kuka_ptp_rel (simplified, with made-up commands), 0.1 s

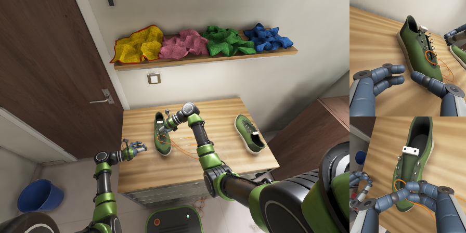R joints -7 16 84 58 -95 76, 578 -22 1016, 21 35 -91, 40 -88 -25, 0, tips 0 -4 129, 12 4 131, -12 4 131. L joints 15 -1 79 82 -93 27, 532 121 963, 61 -62 -50, -46 -79 41, 10, tips 0 14 130, 12 -13 130, -12 -13 130. Torso joints 790. Base. Camera 107 -10 1787, 59 -9 -80, -15 -99 0

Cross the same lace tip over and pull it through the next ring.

R: PTP_REL {A1 -0.77, A2 -0.89, A3 1.03, A4 -1.46, A5 2.13, A6 1.36}
L: GRIP(10.1)
